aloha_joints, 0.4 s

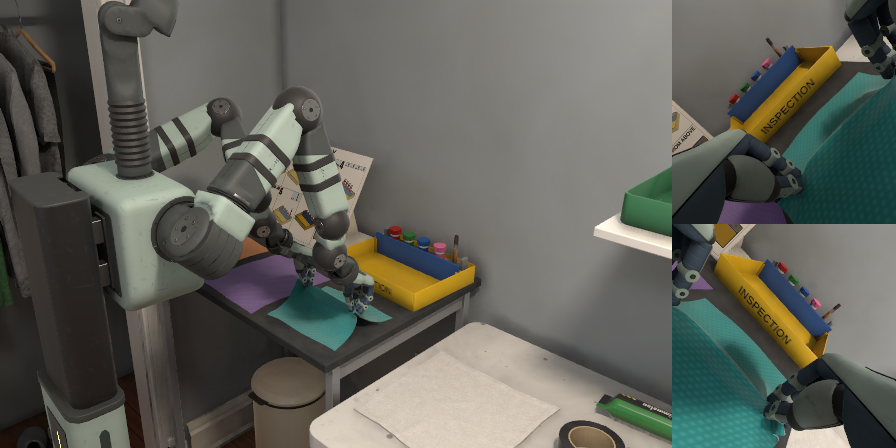R joints 135 -8 -11 133 -22 35 -6, 444 -183 57, 2 11 -99, 100 5 3, 0, tips 12 33 105, 17 43 106, 3 41 105, -11 38 103. L joints 115 -4 57 117 62 29 32, 434 -25 56, 3 -11 -99, -100 -2 -3, 0, tips 13 -34 106, 18 -44 106, 4 -42 105, -10 -38 102. Torso joints 734. Base. Camera -388 -1096 757, 60 70 -38, 76 -65 0
[2.014, -0.072, 0.997, 2.042, 1.090, 0.499, 0.565, 0.00, 0.013, -0.034, 0.106, 0.018, -0.044, 0.106, 0.004, -0.042, 0.105, -0.010, -0.038, 0.102, 2.362, -0.131, -0.186, 2.321, -0.388, 0.608, -0.096, 0.00, 0.012, 0.033, 0.105, 0.017, 0.043, 0.106, 0.003, 0.041, 0.105, -0.011, 0.038, 0.103, 0.734, 0.000, 0.000, 0.000]

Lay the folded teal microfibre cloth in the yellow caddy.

[2.079, -0.056, 1.043, 2.073, 1.121, 0.439, 0.599, 0.00, 0.014, -0.050, 0.100, 0.017, -0.035, 0.102, 0.003, -0.040, 0.103, -0.010, -0.039, 0.102, 2.456, -0.130, -0.193, 2.351, -0.398, 0.545, -0.098, 0.00, 0.014, 0.049, 0.100, 0.017, 0.033, 0.101, 0.003, 0.038, 0.103, -0.011, 0.038, 0.103, 0.734, 0.000, 0.000, 0.000]
